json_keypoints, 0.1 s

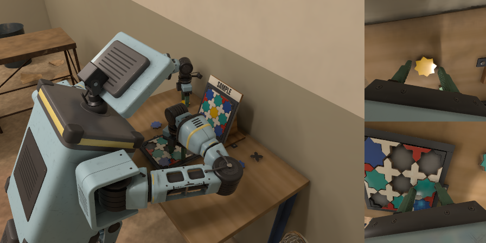R 406 -61 34, 0 1 -100, 38 -93 -1, 51. L 676 270 18, 0 0 -100, -36 -93 0, 67. Base. Camera -75 -806 878, 45 66 -60, 83 -56 0
{"right": {"points": [405.5, -62.4, 154.2, 392.4, -28.2, 34.5, 419.2, -94.4, 34.0]}, "left": {"points": [676.1, 270.6, 138.4, 660.4, 229.3, 18.5, 691.5, 311.1, 18.2]}, "base": [0.0, 0.0, 0.000]}

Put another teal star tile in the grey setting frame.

{"right": {"points": [405.4, -62.4, 154.5, 390.5, -23.5, 34.8, 421.1, -99.0, 34.2]}, "left": {"points": [676.2, 270.6, 138.7, 663.8, 238.3, 18.8, 688.2, 302.3, 18.6]}}
